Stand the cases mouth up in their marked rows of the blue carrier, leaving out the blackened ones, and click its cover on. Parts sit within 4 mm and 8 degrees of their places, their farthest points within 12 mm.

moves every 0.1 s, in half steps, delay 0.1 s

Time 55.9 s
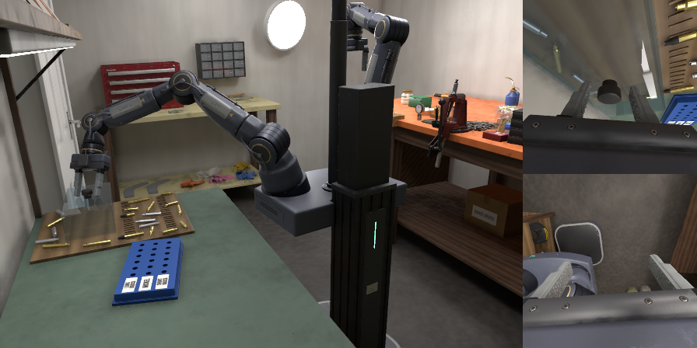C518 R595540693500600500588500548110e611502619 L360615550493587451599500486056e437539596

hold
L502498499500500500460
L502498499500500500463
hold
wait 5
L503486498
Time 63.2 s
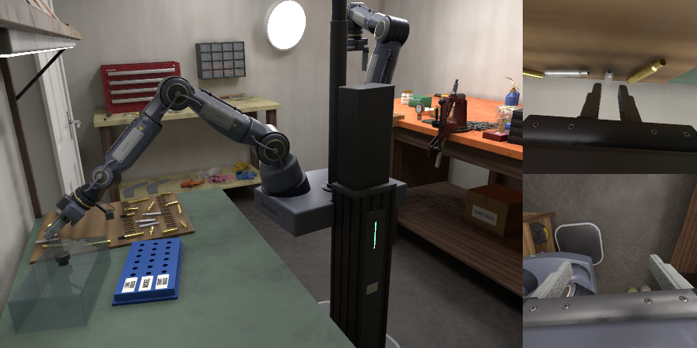C518 R595540693500600500588500548110e611502619 L343630515426563476531500405024e438538551

L494504502
L496504501500502500500
L498506501
L503508501
L503508501
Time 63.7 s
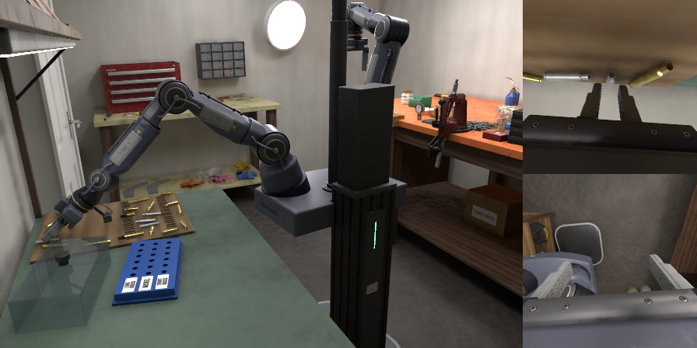C518 R595540693500600500588500548110e611502619 L342632515426563477530500405024e437540549

L503510501
L502508499
L503508501
L503508501
L503498501
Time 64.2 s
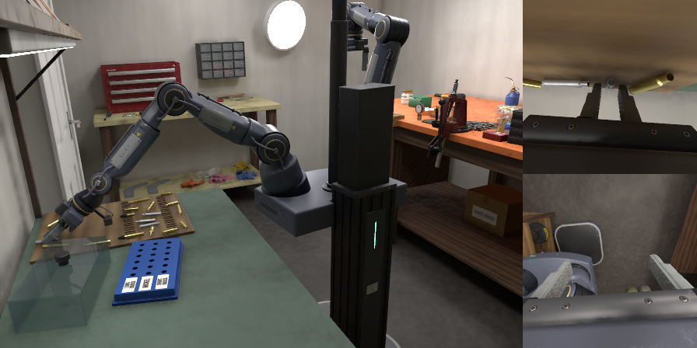C518 R595540693500600500588500548110e611502619 L342634515425562477530500405024e435541550

hold
hold
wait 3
L503498501500500500476
hold
hold
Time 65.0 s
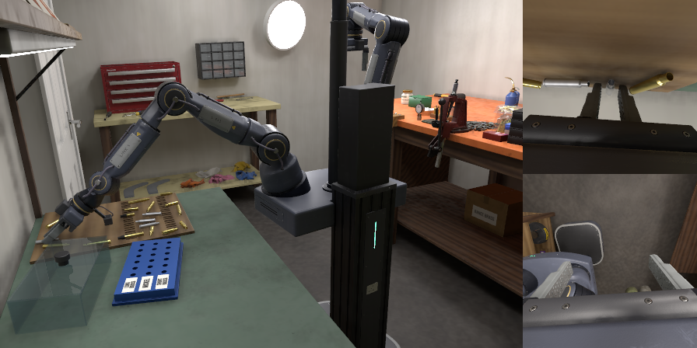C518 R595540693500600500588500548110e611502619 L342634515426563477530500405024e436541550

hold
hold
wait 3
L504478499500498500500
L508456497501496497500
L516436492503484493500
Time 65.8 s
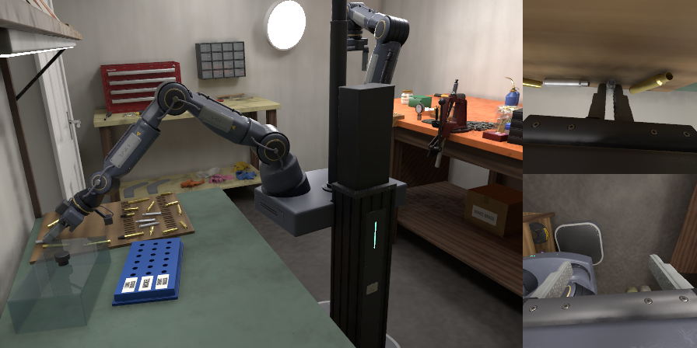C518 R595540693500600500588500548110e611502619 L342633515426563477530500405010e436540550

L531430482506468487500
L549432472511450481500
L567444463517434474500e519466533
L579454457523422473500e516478516
L590464454528418474500e507492503
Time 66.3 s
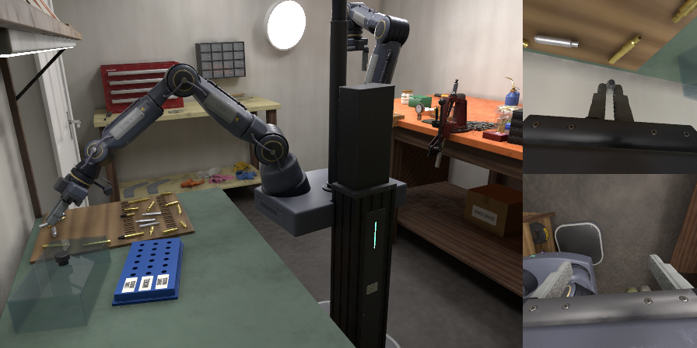C518 R595540693500600500588500548110e611502619 L352617510447575460561501421010e442529557

L590474459533418478500
L593478459535418481500
L593484462538418489500
L591488463540418495500
L590490462539416500500
